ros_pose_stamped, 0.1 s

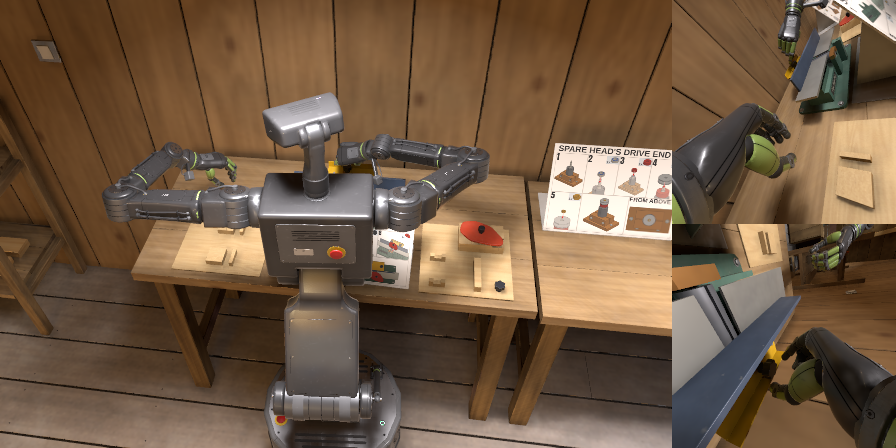R 511 -49 159, 65 8 -76, -10 100 2, 25, tips 14 19 124, 15 75 125, 7 44 74, -10 40 66, -21 40 59. L 401 352 168, 13 -23 -97, -48 84 -26, 24, tips 15 -27 124, 21 -66 126, 5 -66 125, -13 -67 121, -27 -68 110. Base. Camera -1079 -141 1501, 69 6 -72, 5 -100 -3
right_pose: {position: {x: 0.5113, y: -0.0494, z: 0.1586}, orientation: {x: -0.041, y: 0.936, z: 0.025, w: 0.348}}
right_gripper: {position: 0.0251}
right_thumb: {thumb_x: 0.0145, thumb_y: 0.0189, thumb_z: 0.1244}
right_index: {index_x: 0.0149, index_y: 0.0746, index_z: 0.1255}
right_middle: {middle_x: 0.0065, middle_y: 0.0436, middle_z: 0.0741}
right_ring: {ring_x: -0.0101, ring_y: 0.0402, ring_z: 0.0659}
right_little: {little_x: -0.0212, little_y: 0.0397, little_z: 0.0589}
left_pose: {position: {x: 0.4014, y: 0.3515, z: 0.1679}, orientation: {x: -0.255, y: 0.958, z: -0.127, w: 0.033}}
left_gripper: {position: 0.0239}
left_thumb: {thumb_x: 0.0152, thumb_y: -0.0271, thumb_z: 0.1238}
left_index: {index_x: 0.0209, index_y: -0.0662, index_z: 0.1257}
left_middle: {middle_x: 0.0045, middle_y: -0.0658, middle_z: 0.1248}
left_ring: {ring_x: -0.0127, ring_y: -0.0667, ring_z: 0.1213}
left_little: {little_x: -0.0273, little_y: -0.0684, little_z: 0.1095}
base: {forward: 0.0000, left: 0.0000, turn_left: 0.000}

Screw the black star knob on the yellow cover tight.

right_pose: {position: {x: 0.5123, y: -0.0497, z: 0.1634}, orientation: {x: -0.044, y: 0.954, z: 0.017, w: 0.296}}
right_gripper: {position: 0.0249}
right_thumb: {thumb_x: 0.0145, thumb_y: 0.0191, thumb_z: 0.1245}
right_index: {index_x: 0.0148, index_y: 0.0749, index_z: 0.1255}
right_middle: {middle_x: 0.0065, middle_y: 0.0437, middle_z: 0.0739}
right_ring: {ring_x: -0.0102, ring_y: 0.0401, ring_z: 0.0659}
right_little: {little_x: -0.0211, little_y: 0.0392, little_z: 0.0594}
left_pose: {position: {x: 0.4016, y: 0.3516, z: 0.1679}, orientation: {x: -0.255, y: 0.958, z: -0.127, w: 0.033}}
left_gripper: {position: 0.0243}
left_thumb: {thumb_x: 0.0152, thumb_y: -0.0272, thumb_z: 0.1238}
left_middle: {middle_x: 0.0045, middle_y: -0.0659, middle_z: 0.1248}
left_ring: {ring_x: -0.0128, ring_y: -0.0663, ring_z: 0.1212}
left_little: {little_x: -0.0274, little_y: -0.0685, little_z: 0.1095}
